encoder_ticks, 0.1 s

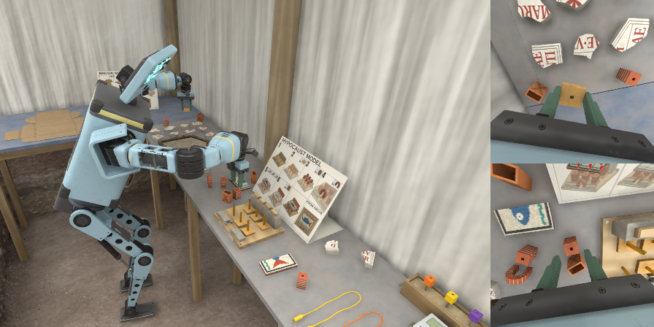R joints 128 49 -103 96 -83 85 27, 536 -288 940, -1 -1 -100, 31 -95 0, 44. L joints 134 76 -108 62 -86 91 -119, 461 675 958, 0 0 -100, -97 24 0, 42. Torso joints 404. Base. Camera 157 -1502 1738, 28 83 -48, 95 -30 4
3502,2604,875,3135,1099,3015,2358,44,3573,2910,823,2751,1068,3083,696,42,404,0,0,2048

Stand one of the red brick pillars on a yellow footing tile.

3494,2603,876,3132,1097,3006,2350,44,3573,2910,823,2751,1068,3083,697,34,404,0,0,2048
